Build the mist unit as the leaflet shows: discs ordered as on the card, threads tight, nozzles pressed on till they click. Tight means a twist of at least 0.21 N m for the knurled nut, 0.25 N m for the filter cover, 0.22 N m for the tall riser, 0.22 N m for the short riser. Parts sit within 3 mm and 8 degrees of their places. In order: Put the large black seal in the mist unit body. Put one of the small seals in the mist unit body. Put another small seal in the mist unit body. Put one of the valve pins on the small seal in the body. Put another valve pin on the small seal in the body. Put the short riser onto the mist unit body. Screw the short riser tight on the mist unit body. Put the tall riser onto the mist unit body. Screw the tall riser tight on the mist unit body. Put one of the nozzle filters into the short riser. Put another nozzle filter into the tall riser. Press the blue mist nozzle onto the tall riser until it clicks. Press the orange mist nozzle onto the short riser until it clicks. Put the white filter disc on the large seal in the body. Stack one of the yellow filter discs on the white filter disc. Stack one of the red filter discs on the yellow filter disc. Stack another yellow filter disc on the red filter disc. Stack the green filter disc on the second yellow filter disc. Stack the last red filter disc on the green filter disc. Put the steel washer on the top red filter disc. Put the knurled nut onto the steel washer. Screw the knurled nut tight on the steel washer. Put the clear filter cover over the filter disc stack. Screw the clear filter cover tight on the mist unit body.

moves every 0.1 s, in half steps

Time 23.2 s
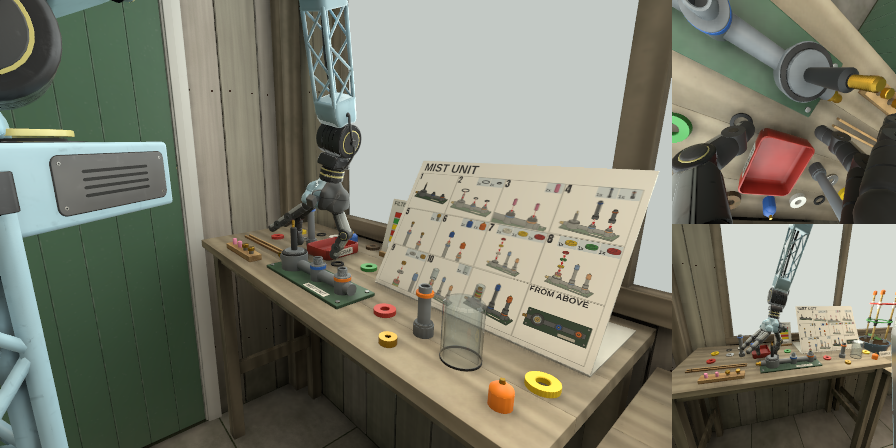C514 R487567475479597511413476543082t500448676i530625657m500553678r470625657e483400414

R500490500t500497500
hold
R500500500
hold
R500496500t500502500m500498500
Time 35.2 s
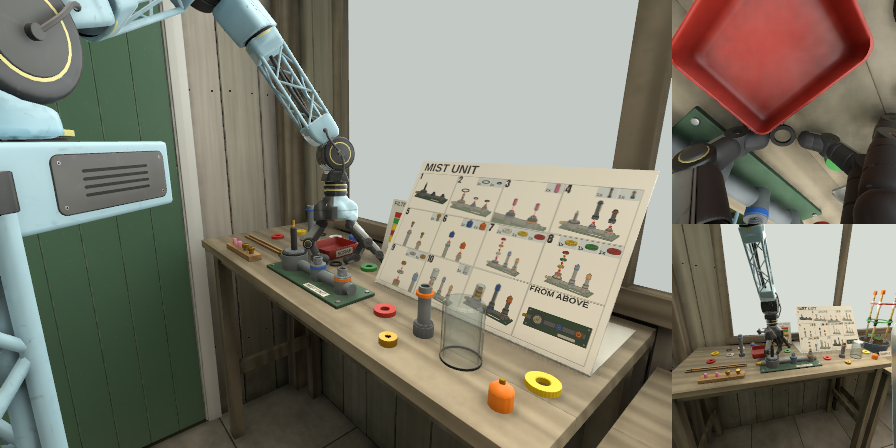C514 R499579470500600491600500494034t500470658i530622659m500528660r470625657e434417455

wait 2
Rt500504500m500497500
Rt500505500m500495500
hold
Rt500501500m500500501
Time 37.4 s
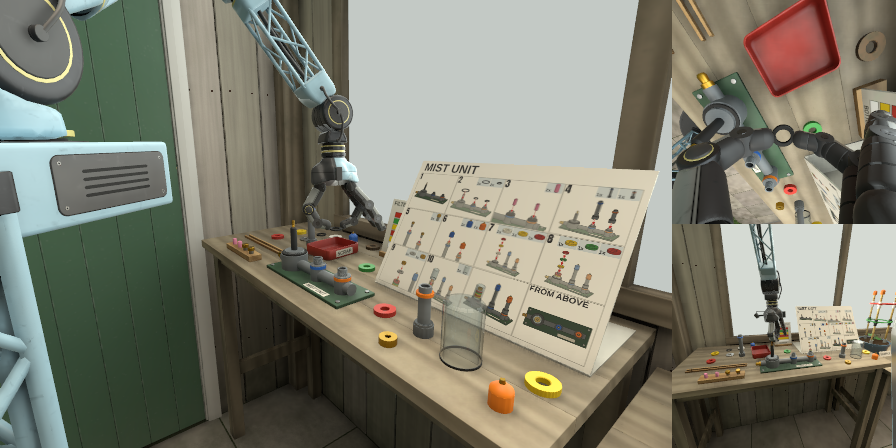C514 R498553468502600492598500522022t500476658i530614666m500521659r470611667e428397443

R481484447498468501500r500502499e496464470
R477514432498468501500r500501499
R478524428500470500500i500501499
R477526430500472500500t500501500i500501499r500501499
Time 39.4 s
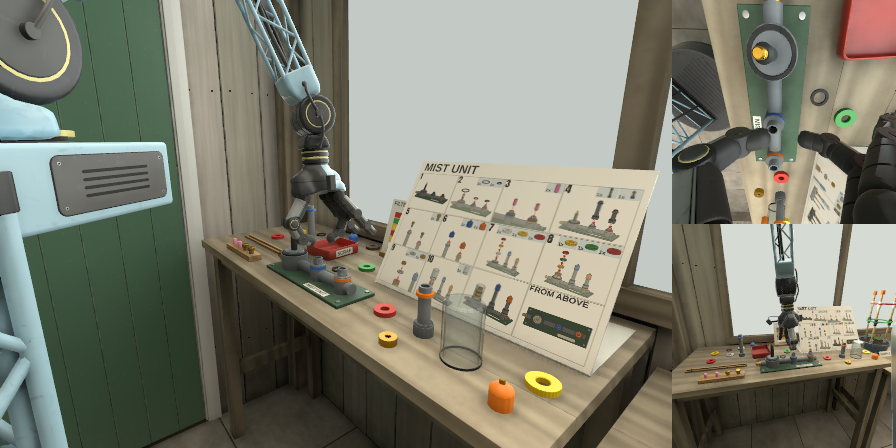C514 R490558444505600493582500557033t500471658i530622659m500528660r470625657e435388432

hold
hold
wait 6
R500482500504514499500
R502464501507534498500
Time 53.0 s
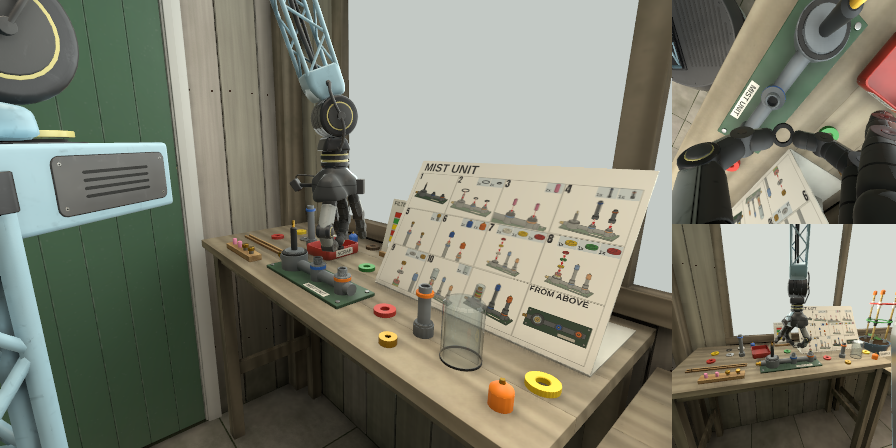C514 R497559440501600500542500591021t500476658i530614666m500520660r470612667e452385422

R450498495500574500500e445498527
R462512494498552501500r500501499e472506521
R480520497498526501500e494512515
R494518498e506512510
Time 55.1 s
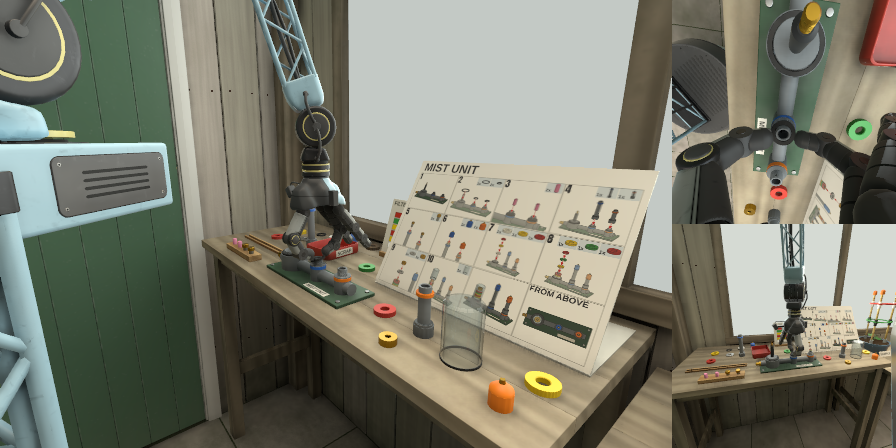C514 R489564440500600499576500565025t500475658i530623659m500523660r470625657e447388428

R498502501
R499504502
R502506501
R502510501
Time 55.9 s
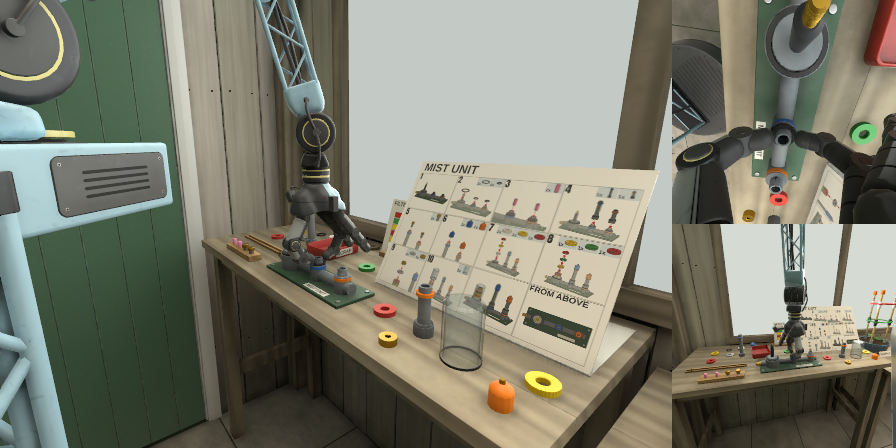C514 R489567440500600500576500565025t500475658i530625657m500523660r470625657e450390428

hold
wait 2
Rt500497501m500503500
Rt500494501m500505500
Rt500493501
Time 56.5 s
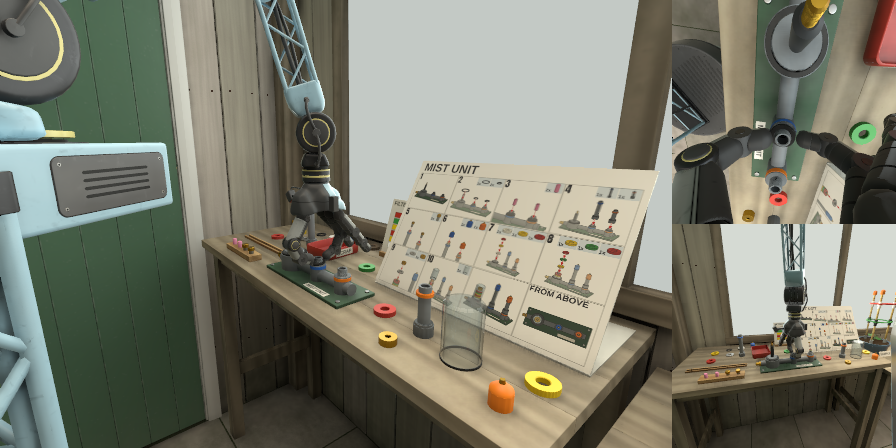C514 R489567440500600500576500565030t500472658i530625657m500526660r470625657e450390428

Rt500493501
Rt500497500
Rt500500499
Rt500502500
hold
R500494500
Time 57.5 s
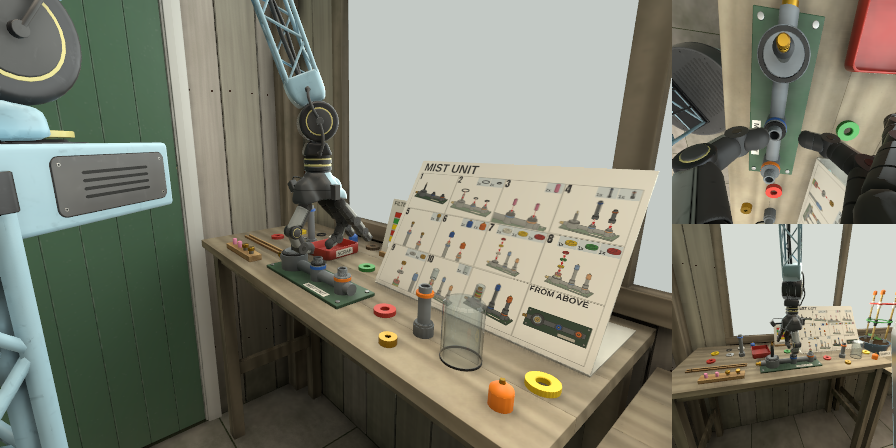C514 R490560446500600501576500565035t500470658i530625657m500528660r470625657e445387428

R521458594e434510538
R524456606e438516539
R524456612
R526456612501488498500
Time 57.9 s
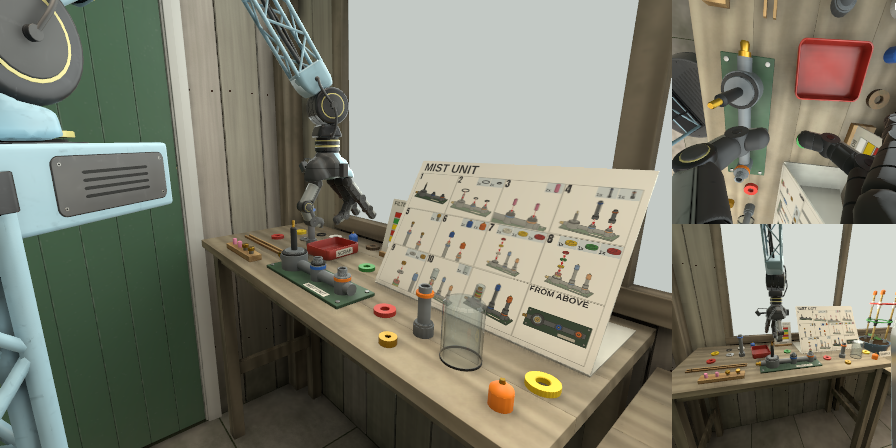C514 R495551468500600500575500566034t500470658i530625657m500528660r470625657e433390435

R524460614503458495500
R517466614508428494500
R511476615512410495500
R507488616513404497500e549512496
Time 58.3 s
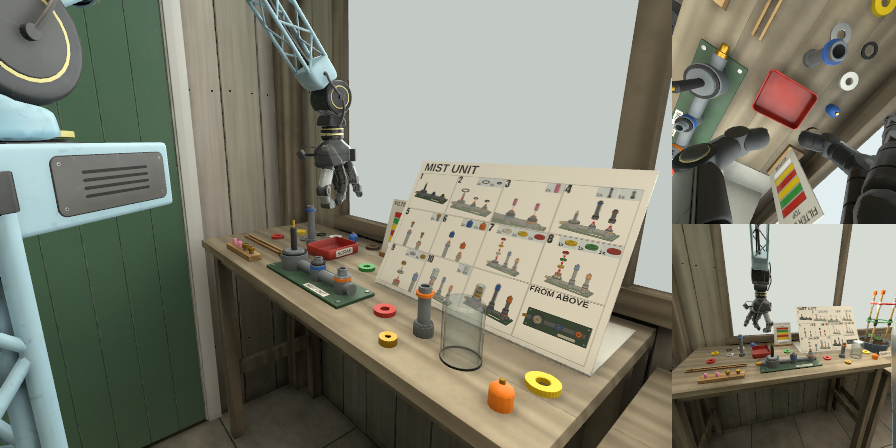C514 R498544493502600506529494596034t500470658i530625657m500528660r470625657e435392437

R500502618515400500500e560524501
R490516617516402502500e571536506
R483528613515410504500
R475542609514428504500
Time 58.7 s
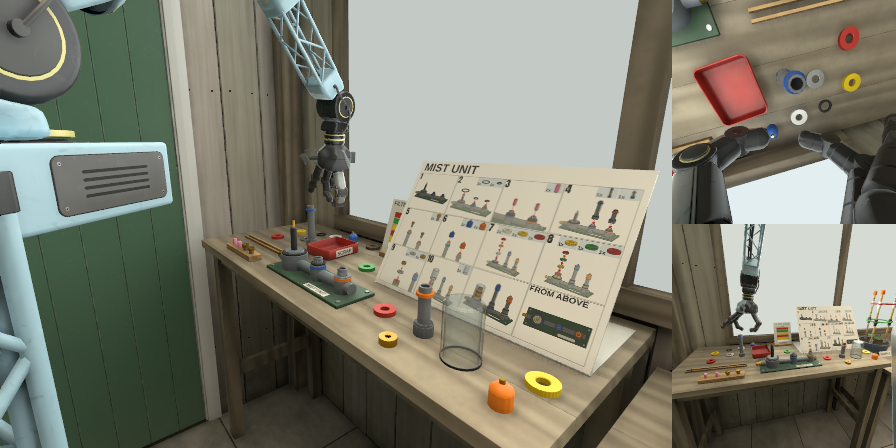C514 R496548519494599513461485591035t500470658i530625657m500528660r470625657e448401440

R468556605508460502500
R464562598504486501500
R461562591
R466556582
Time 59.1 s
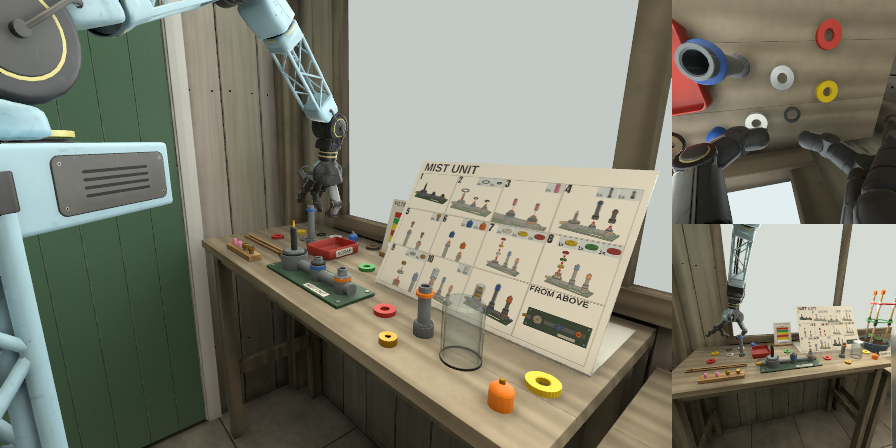C514 R488560540491599513450484585035t500470658i530625657m500528660r470625657e450418451

R471550571
R474544559
R480538544
R488530530
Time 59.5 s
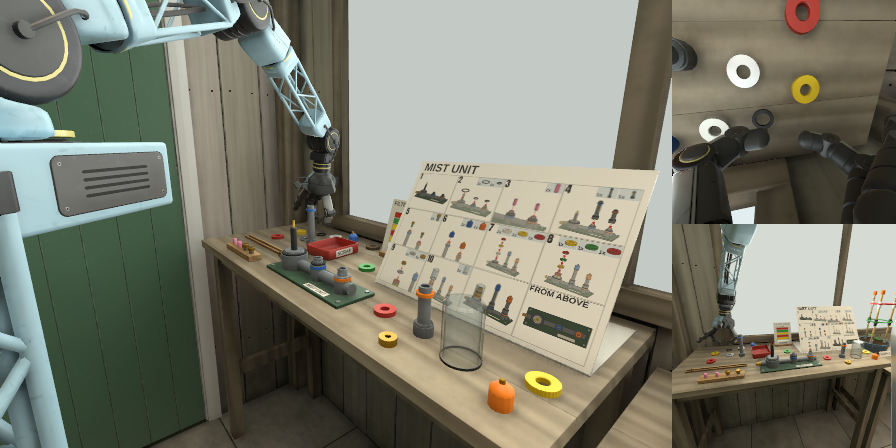C514 R483569552491599514450484585035t500470658i530625657m500528660r470625657e447432458

R494524513
R497518503
R500510500
R500502500502500501500e496500501
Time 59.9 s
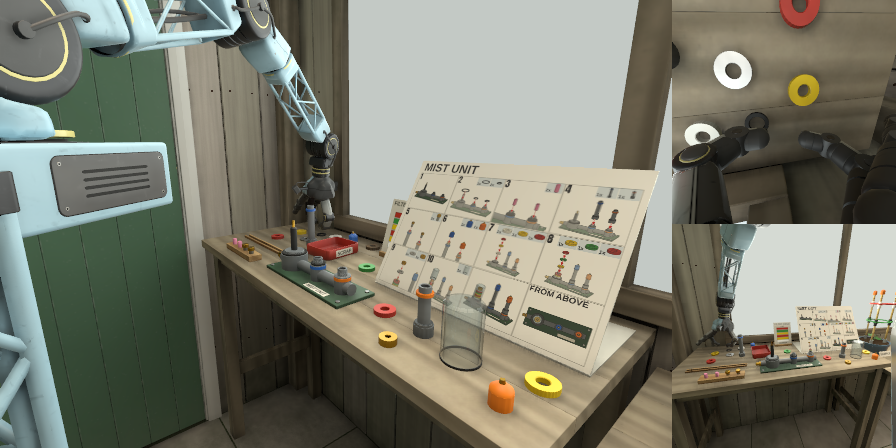C514 R483572553491599515451483585035t500470658i530625657m500528660r470625657e447436459

hold
hold
hold
R499508496
R496518493
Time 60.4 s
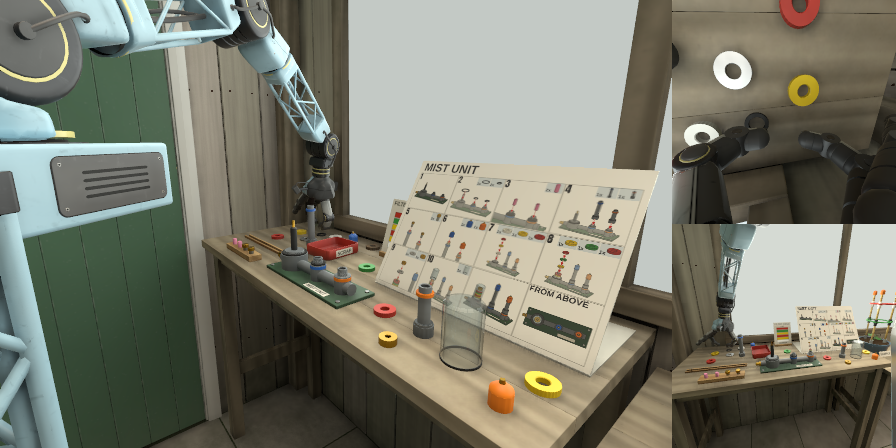C514 R483573552491598515450483585035t500470658i530625657m500528660r470625657e447436460

R496522493
R499520498
R500514500
R500510500
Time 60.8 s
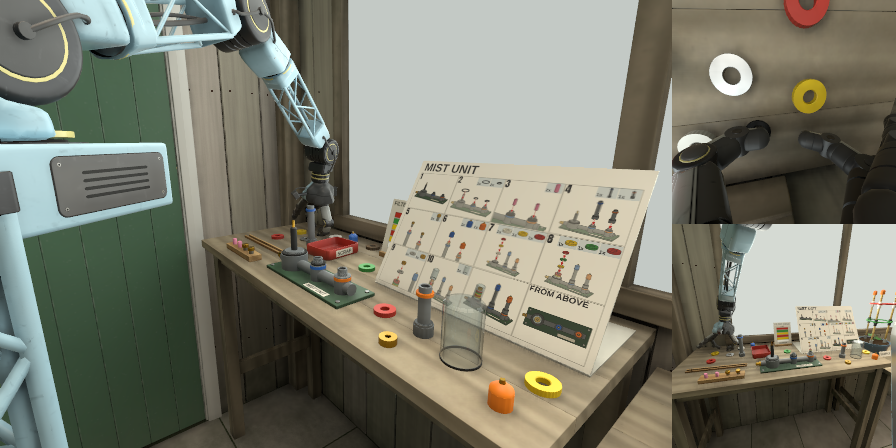C514 R482577552491598515451483585034t500470658i530625657m500528660r470625657e447438460

R498508499
Rt500499500
hold
hold
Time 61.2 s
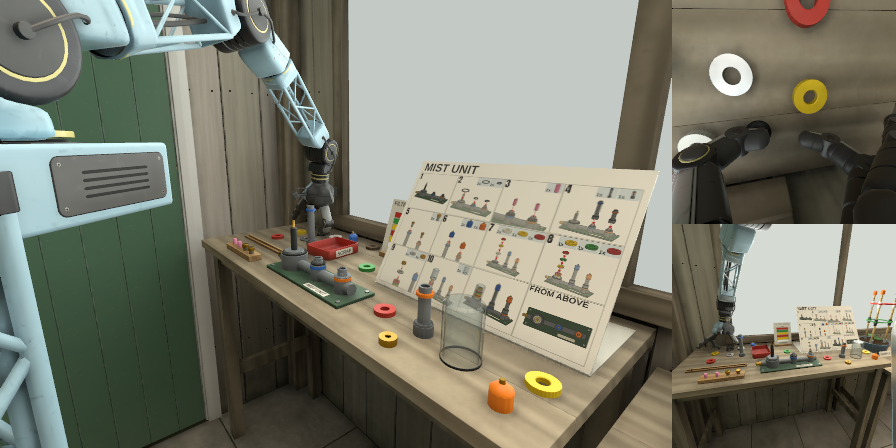C514 R482577552492599515450483585034t500470657i530625657m500528660r470625657e447438460

R494506507t500499501
R488506513
R485506519
R484506521t500500502
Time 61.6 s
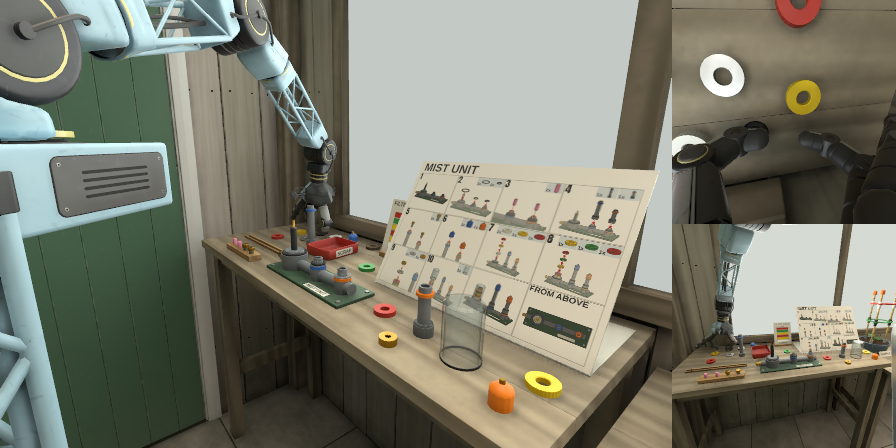C514 R481577554492599515450483585035t500469657i530625657m500528660r470625657e446440461

R485506517
R488508513
hold
R495508503
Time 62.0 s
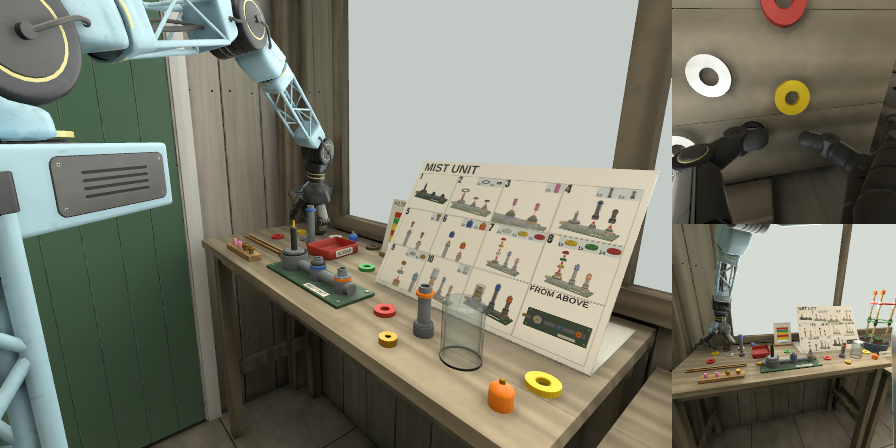C514 R479576556492599514451484585035t500469657i530625657m500528660r470625657e445441462

hold
Rt500501502
R495506503
R498490499500500500500
R502472494496502499500
R509450482489504493500t500501500
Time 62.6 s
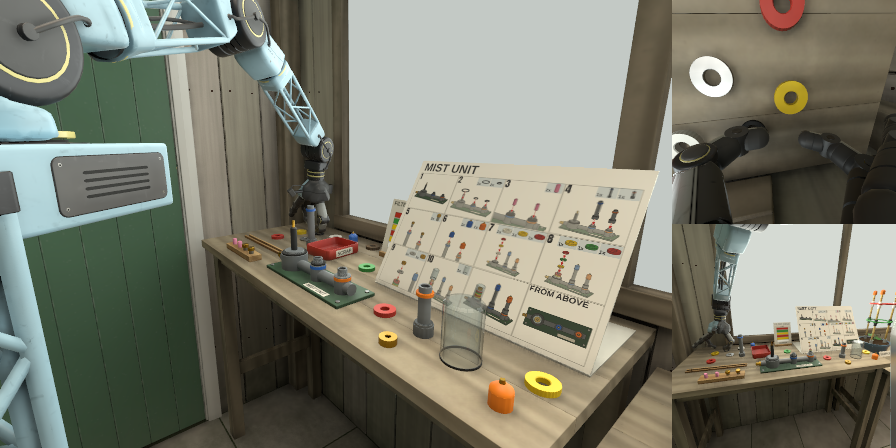C514 R479574556492599513451485586035t500470659i530625657m500528660r470625657e444439462

R515442473482504489500t500500499
R517470475482504489500
R513506483484504492500
R507524489
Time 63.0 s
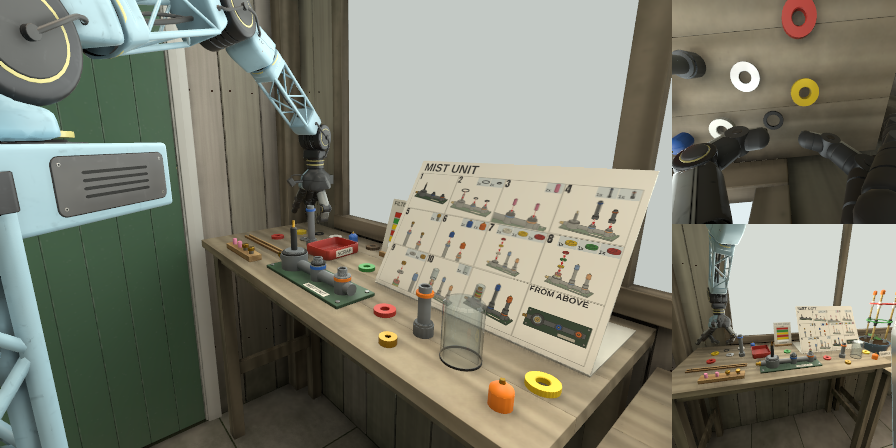C514 R482568550499600502453498588035t500470658i530625657m500528660r470625657e438437463

R501522496
R501512498
hold
hold
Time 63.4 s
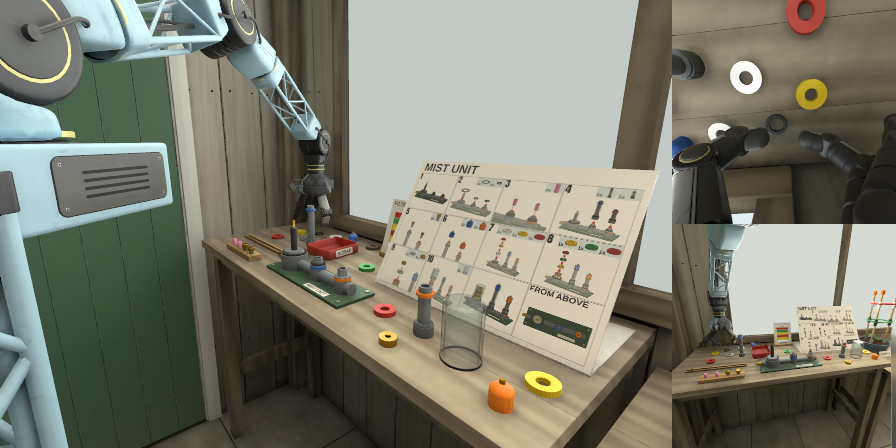C514 R482571550500600500453500588035t500470658i530625657m500528660r470625657e438440463

hold
hold
R504512493
R509524488
R509532490
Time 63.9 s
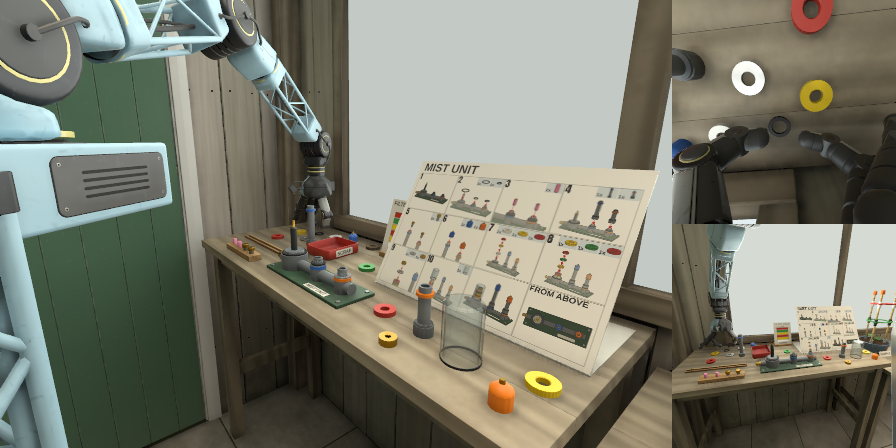C514 R483573549500600500453500588035t500470658i530625657m500528660r470625657e439441464

R505530495
R503524497
R502516499
R500508500
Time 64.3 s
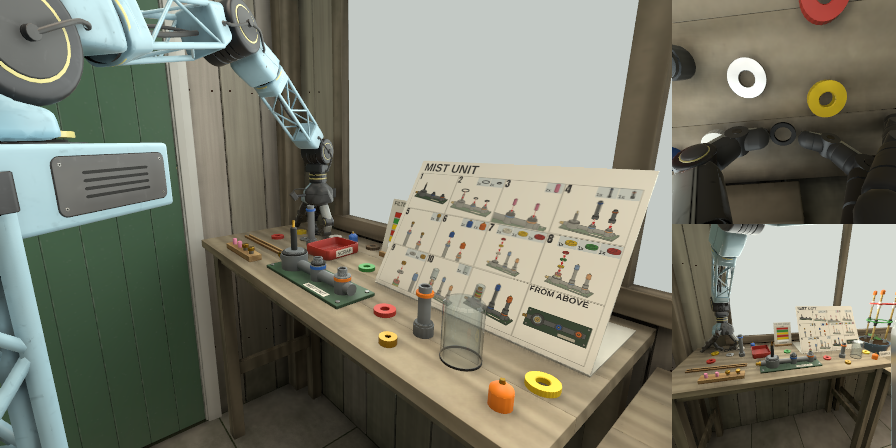C514 R484578548500600500453500588034t500470658i530625657m500528660r470625657e440444464

hold
hold
Rt500504500m500497501
Rt500505500m500495501
hold
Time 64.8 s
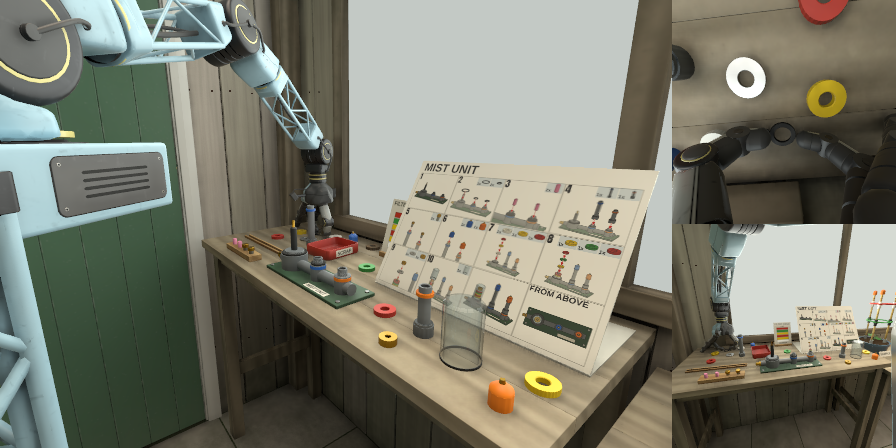C514 R484578548500600500453500588029t500472658i530625657m500525660r470625657e440444464

R501504498t500504500m500496500
Rt500498500m500499500
Rt500500499i500497502m500497499r500499501
Rt500500499i500493506m500495498r500494505
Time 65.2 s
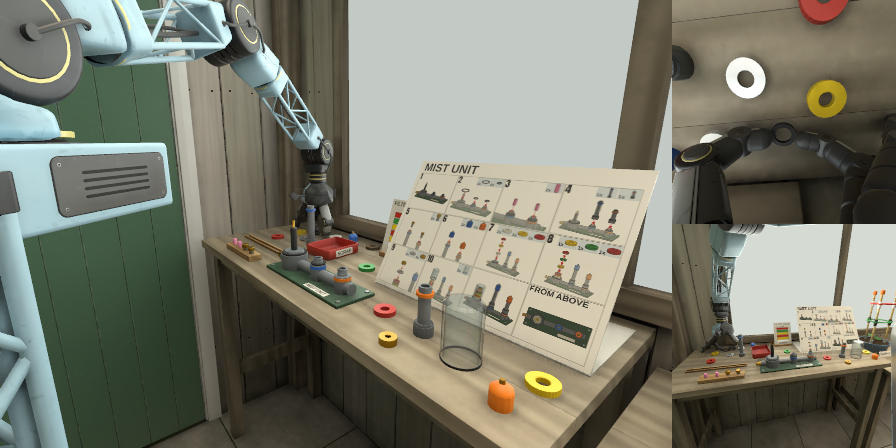C514 R484579548500600500453500588026t500473657i530623658m500523659r470624658e440444464

Ri500493506r500491507
Rt500502500i500492506r500492507
Rt500503499i500492506m500496499r500492506
Ri500492506r500492506
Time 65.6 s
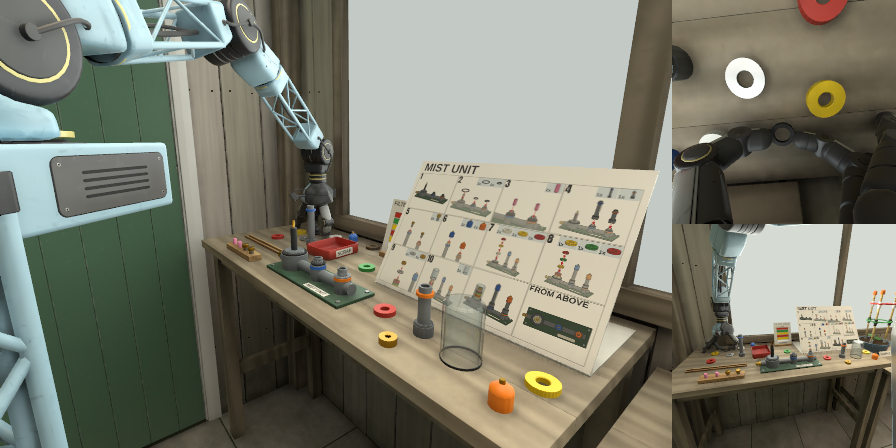C514 R484578548500600501453499588023t500474657i530618662m500521659r470618663e440443464

Rt500503499i500492506r500492506
R503504497496500499500t500503499i500492505r500492506
Ri500492505m500497499
Ri500492505r500492506
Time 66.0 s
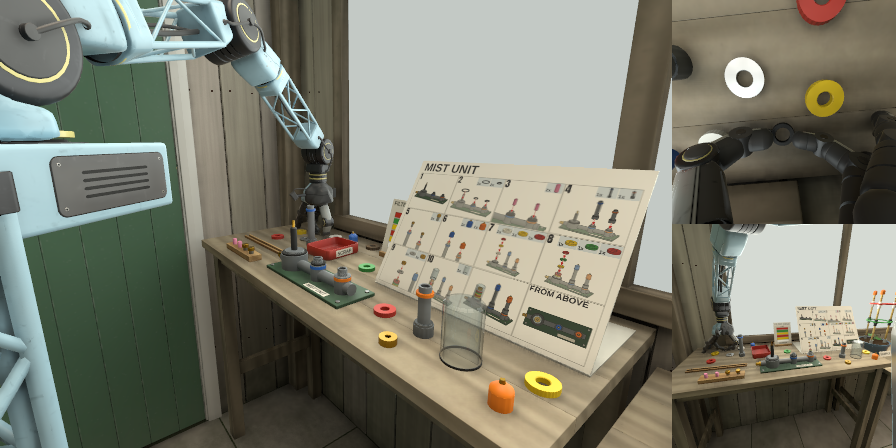C514 R484578549499600502453498588022t500475657i530614665m500520659r470616665e441443464

R501498496t500502500m500497500r500494504
R501482496i500494504m500498500r500496503
R503458495r500499501e480476497
R503436495r500499500e483462493
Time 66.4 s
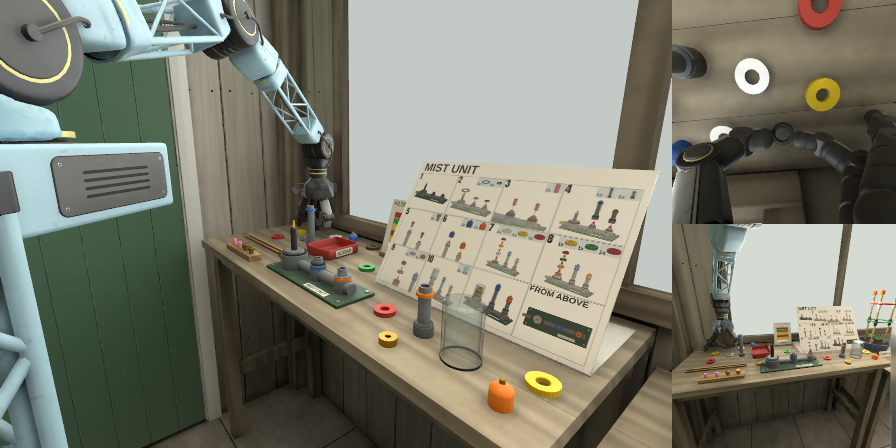C514 R484572548500600501453499588021t500475658i530609668m500520660r470613667e439440463

R503424488i500501500r500502498
R510424478i500502499r500503497
R515430465i500503499r500500499
R519438453i500503498r500499500
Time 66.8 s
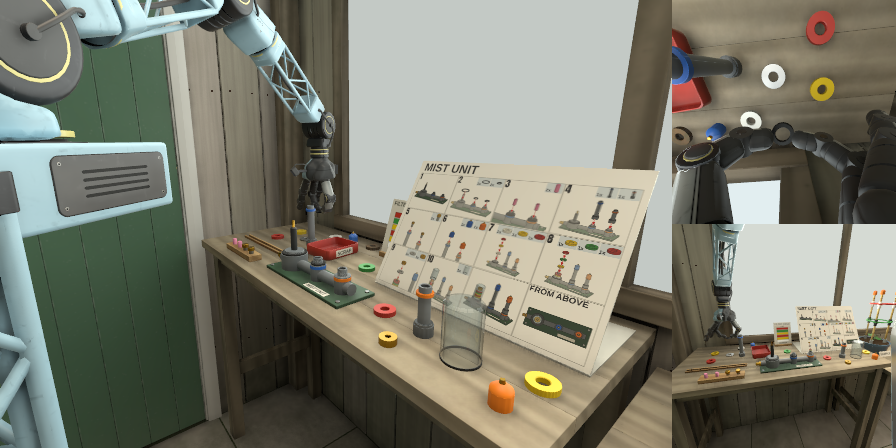C514 R487556542500600501453500588021t500475658i530612667m500520660r470613666e438427459

R523446446r500499501
R526454439r500501500
R528462433i500501499
R527468430i500501499r500501500
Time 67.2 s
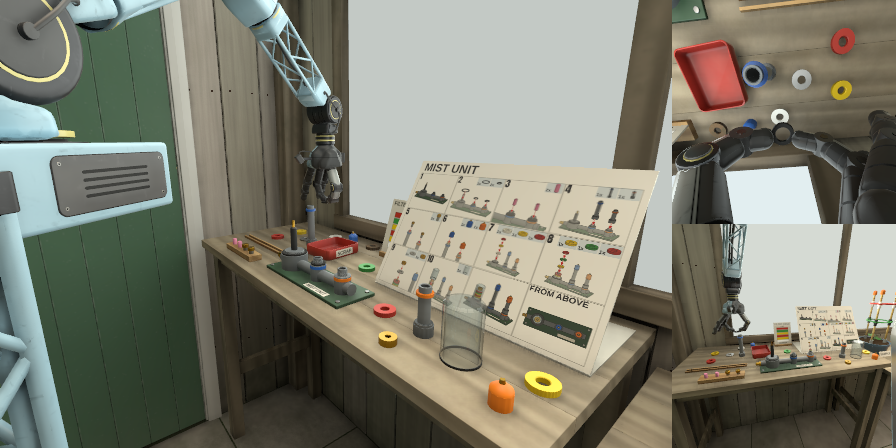C514 R492547528500600501453499588021t500475658i530613666m500520660r470613666e440413451

R529470431498492499500
R529470431498474499500e515452460
R529472431498460501500i500501500r500503498e519454458
R527472429498454501500r500504497
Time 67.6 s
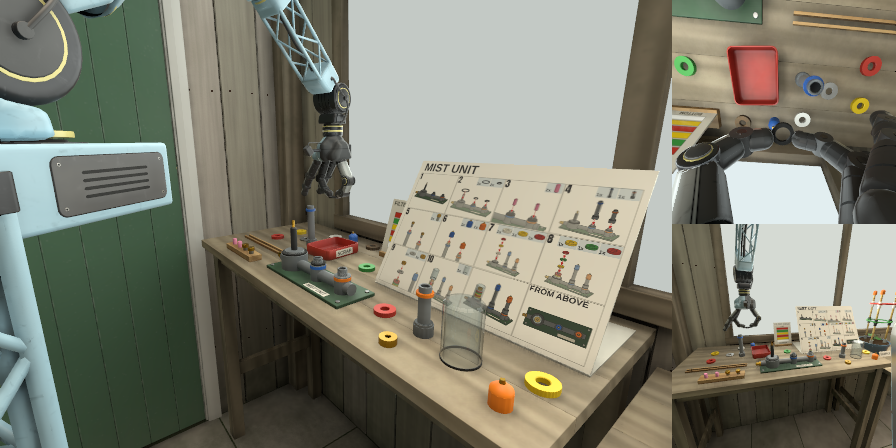C514 R498541513500600500435500576021t500475658i530614665m500520660r470616664e444402442

R525474428499448502500
R526476426500446500500
R524480426500444500500
R522486425498442499500
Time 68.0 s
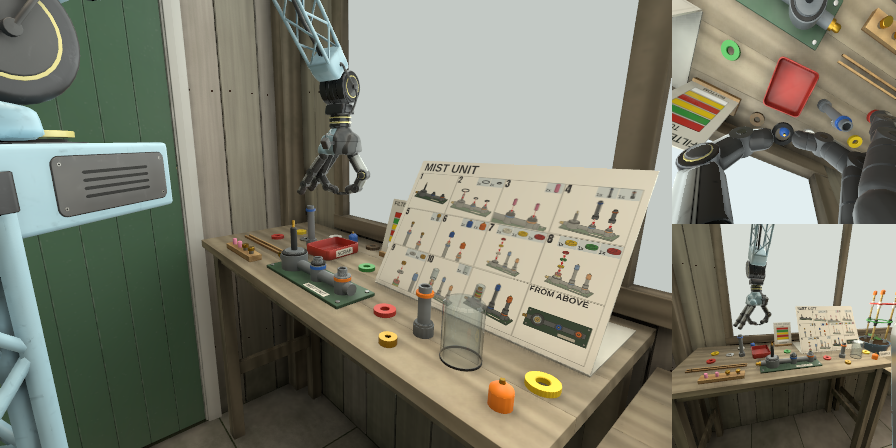C514 R503536497500600501410500543021t500475658i530614666m500520660r470618663e451391429

R518490422498442501500
R517492422499442502500
R515496421499444502500
R510502422500446500500
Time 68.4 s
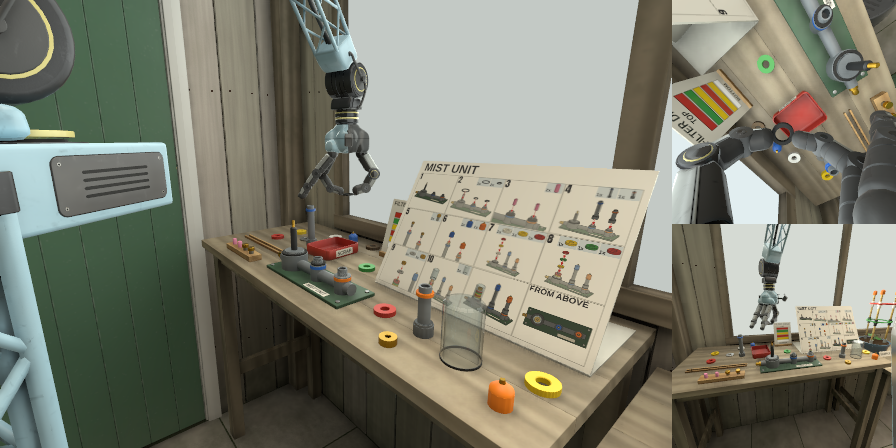C514 R507535479500600500400500500021t500475658i530614666m500520660r470618663e458384417

R506510421500448500500e520478456
R504514420500452500500e519482458
R500518421498462501500
R498522423499476502500
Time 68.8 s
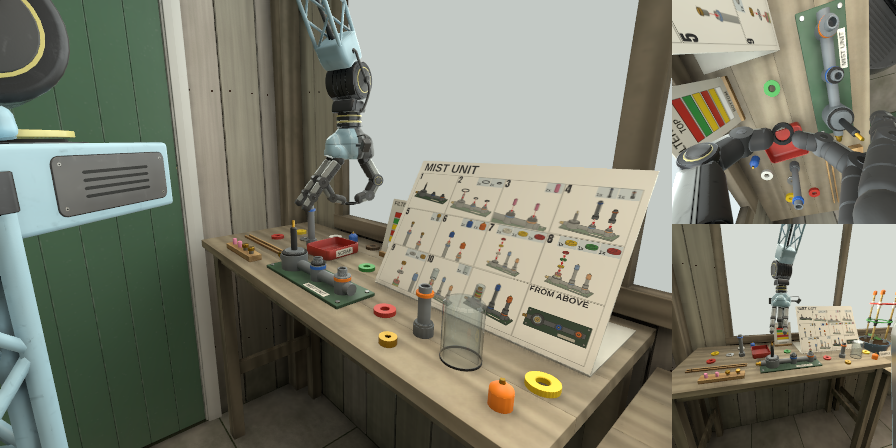C514 R507539462500600500405500468021t500475658i530614666m500520660r470618663e463380407

R495528426500488500500
R492532428
R490534429
R490536429
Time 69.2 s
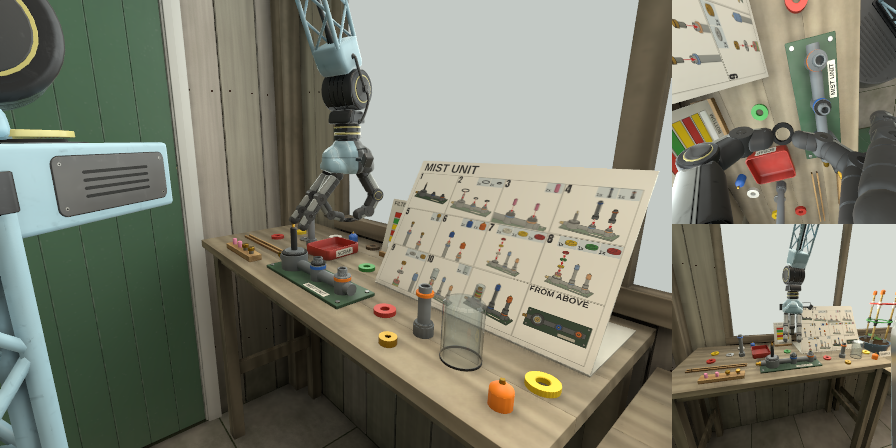C514 R506546446500600500406501465021t500475658i530614666m500520660r470618663e466379401

R490536429
R490536429
R487536430
R487536430
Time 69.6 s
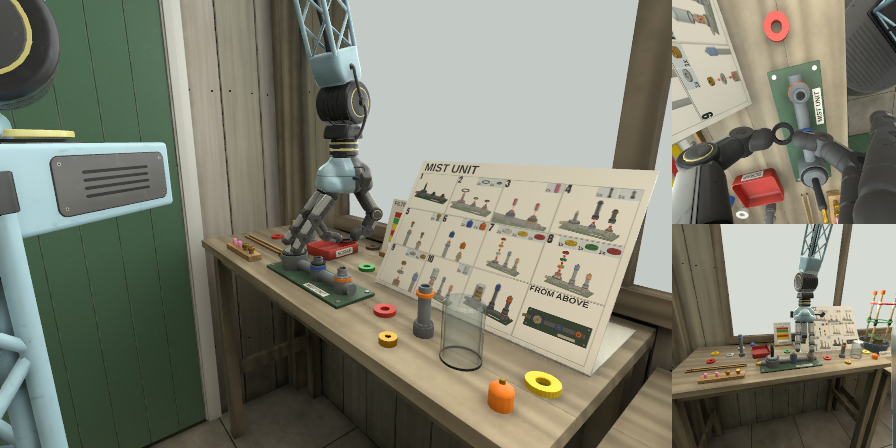C514 R503554431500600500406501465021t500475658i530614666m500520660r470618663e471380398

R490534437
R491528448
R495524464
R496520482
